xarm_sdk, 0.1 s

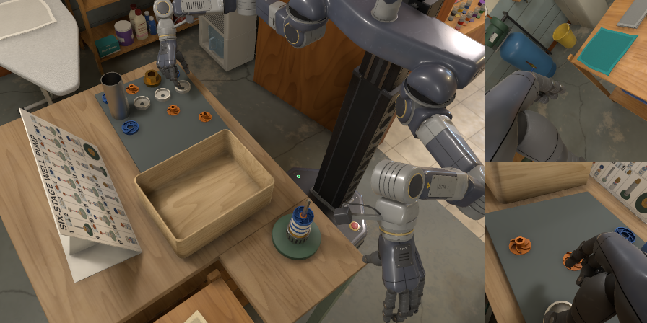R 354 -491 86, -21 38 -90, 86 51 1, 43, tips 15 7 125, 15 86 126, 6 43 74, -10 40 66, -22 39 59. L 556 436 331, -1 0 -100, -50 -87 0, 96, tips 15 12 123, 21 -106 124, 4 -106 125, -13 -107 122, -28 -104 102. Base. Camera 965 438 1126, -42 -41 -81, -74 67 5
right.set_servo_cartesian([353.9, -491.0, 86.0, 179.4, -25.8, 121.0])
right.set_gripper_position(379)
right.move_thumb(15.0, 6.8, 124.6)
right.move_index(14.8, 85.8, 125.5)
right.move_middle(6.1, 43.4, 73.8)
right.move_ring(-9.9, 40.4, 66.1)
right.move_little(-21.6, 39.5, 59.1)
left.set_servo_cartesian([556.1, 436.2, 330.9, 179.8, 0.3, -29.8])
left.set_gripper_position(850)
left.move_thumb(15.1, 12.0, 123.1)
left.move_index(21.1, -105.7, 124.2)
left.move_middle(4.0, -106.2, 125.3)
left.move_ring(-12.5, -106.9, 121.6)
left.move_little(-28.1, -104.4, 102.2)
base.move(0.0, 0.0, 0.0)

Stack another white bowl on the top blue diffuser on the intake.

right.set_servo_cartesian([350.0, -519.8, 76.0, 179.8, -25.5, 121.0])
right.set_gripper_position(378)
right.move_thumb(15.0, 7.7, 124.6)
right.move_index(14.8, 85.1, 125.5)
right.move_middle(6.1, 43.4, 73.2)
right.move_little(-21.6, 39.6, 59.1)
left.set_servo_cartesian([556.1, 436.2, 331.3, 179.8, 0.3, -29.8])
